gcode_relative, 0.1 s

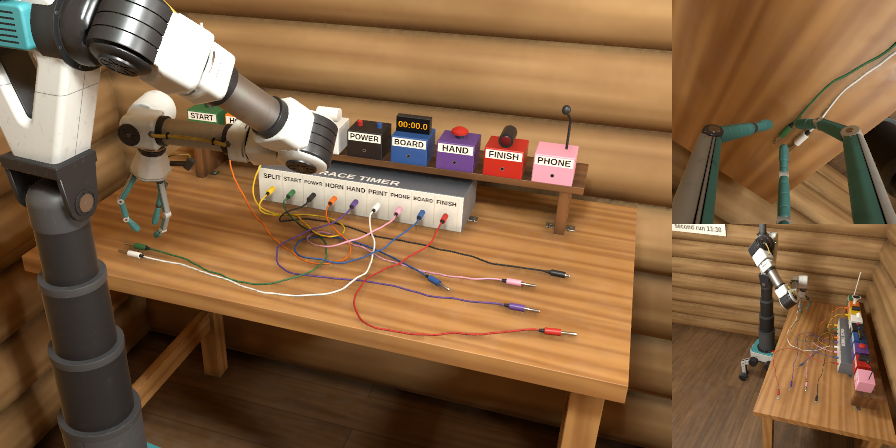R 315 84 58, 4 22 -97, -98 -19 -9, 40, tips 0 -26 200, 23 13 199, -23 13 200. Base. Camera -824 -962 856, 79 40 -47, 45 -90 -1

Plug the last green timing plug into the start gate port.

G91 G1 X-1.2 Y0.3 Z-1.6 A0.0 B0.1 C0.3 S39.7
